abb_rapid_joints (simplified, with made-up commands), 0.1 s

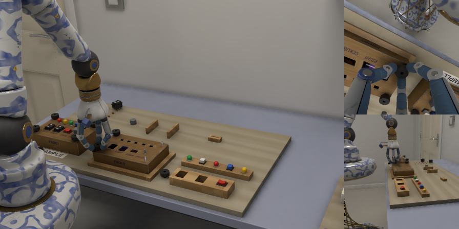R joints -18 12 -20 138 8 31 -96, 356 -3 85, 0 0 -100, 5 100 0, 22, tips 0 -19 147, 17 9 148, -16 9 148. Torso joints 534. Base. Camera -592 -832 766, 77 46 -44, 48 -87 -7
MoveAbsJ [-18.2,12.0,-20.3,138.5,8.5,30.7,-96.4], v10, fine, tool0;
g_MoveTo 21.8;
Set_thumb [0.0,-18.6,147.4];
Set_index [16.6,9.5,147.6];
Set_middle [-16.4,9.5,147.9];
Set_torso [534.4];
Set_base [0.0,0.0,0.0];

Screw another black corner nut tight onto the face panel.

MoveAbsJ [-18.1,12.1,-20.2,138.5,8.5,30.6,-96.4], v10, fine, tool0;
g_MoveTo 4.3;
Set_thumb [0.0,-3.9,139.3];
Set_index [-0.9,-0.5,136.5];
Set_middle [2.7,-1.1,135.8];
